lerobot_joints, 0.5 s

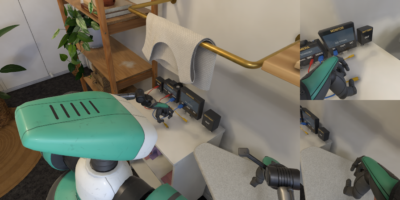R joints 100 102 -70 129 90 -68 33, 432 -343 202, 0 15 -99, 100 0 0, 15, tips 17 25 106, 17 68 108, 7 43 74, -10 40 66, -21 39 59. L joints 74 61 -71 103 78 -44 33, 566 152 37, -10 -40 -91, -97 25 -1, 16, tips 17 -25 106, 17 -69 107, 6 -44 74, -10 -40 66, -21 -39 60. Torso joints 185. Base. Camera -75 -315 868, 56 51 -65, 66 -75 -2
{"right_j1.pos": 100.4, "right_j2.pos": 101.6, "right_j3.pos": -70.4, "right_j4.pos": 128.8, "right_j5.pos": 90.3, "right_j6.pos": -68.1, "right_j7.pos": 32.6, "right_grip.pos": 16, "right_thumb_x.pos": 17.2, "right_thumb_y.pos": 25.4, "right_thumb_z.pos": 106.2, "right_index_x.pos": 17.1, "right_index_y.pos": 68.3, "right_index_z.pos": 107.8, "right_middle_x.pos": 6.6, "right_middle_y.pos": 43.4, "right_middle_z.pos": 74.4, "right_ring_x.pos": -9.6, "right_ring_y.pos": 40.0, "right_ring_z.pos": 66.4, "right_little_x.pos": -21.4, "right_little_y.pos": 38.9, "right_little_z.pos": 59.5, "left_j1.pos": 74.3, "left_j2.pos": 60.6, "left_j3.pos": -71.5, "left_j4.pos": 103.3, "left_j5.pos": 78.2, "left_j6.pos": -44.0, "left_j7.pos": 33.4, "left_grip.pos": 16, "left_thumb_x.pos": 17.1, "left_thumb_y.pos": -25.4, "left_thumb_z.pos": 106.0, "left_index_x.pos": 17.1, "left_index_y.pos": -68.7, "left_index_z.pos": 107.3, "left_middle_x.pos": 6.4, "left_middle_y.pos": -43.6, "left_middle_z.pos": 74.3, "left_ring_x.pos": -9.6, "left_ring_y.pos": -40.0, "left_ring_z.pos": 65.8, "left_little_x.pos": -20.9, "left_little_y.pos": -38.7, "left_little_z.pos": 59.8, "t1.pos": 184.5, "forward.pos": 0.0, "left.pos": 0.0, "turn_left.pos": 0.0}

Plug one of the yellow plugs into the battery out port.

{"right_j1.pos": 100.4, "right_j2.pos": 101.6, "right_j3.pos": -70.4, "right_j4.pos": 128.8, "right_j5.pos": 90.3, "right_j6.pos": -68.2, "right_j7.pos": 32.6, "right_grip.pos": 16, "right_thumb_x.pos": 17.1, "right_thumb_y.pos": 25.3, "right_thumb_z.pos": 106.2, "right_index_x.pos": 16.6, "right_index_y.pos": 68.0, "right_index_z.pos": 107.7, "right_middle_x.pos": 6.6, "right_middle_y.pos": 43.5, "right_middle_z.pos": 73.7, "right_ring_x.pos": -9.6, "right_ring_y.pos": 40.0, "right_ring_z.pos": 66.5, "right_little_x.pos": -20.8, "right_little_y.pos": 38.8, "right_little_z.pos": 59.7, "left_j1.pos": 72.2, "left_j2.pos": 59.7, "left_j3.pos": -71.3, "left_j4.pos": 100.2, "left_j5.pos": 84.6, "left_j6.pos": -42.2, "left_j7.pos": 22.2, "left_grip.pos": 16, "left_thumb_x.pos": 17.2, "left_thumb_y.pos": -24.9, "left_thumb_z.pos": 106.0, "left_index_x.pos": 17.1, "left_index_y.pos": -69.4, "left_index_z.pos": 107.3, "left_middle_x.pos": 6.6, "left_middle_y.pos": -44.0, "left_middle_z.pos": 73.6, "left_ring_x.pos": -9.7, "left_ring_y.pos": -40.1, "left_ring_z.pos": 65.5, "left_little_x.pos": -21.1, "left_little_y.pos": -39.2, "left_little_z.pos": 59.3, "t1.pos": 184.5, "forward.pos": -0.2, "left.pos": 0.1, "turn_left.pos": 0.0}
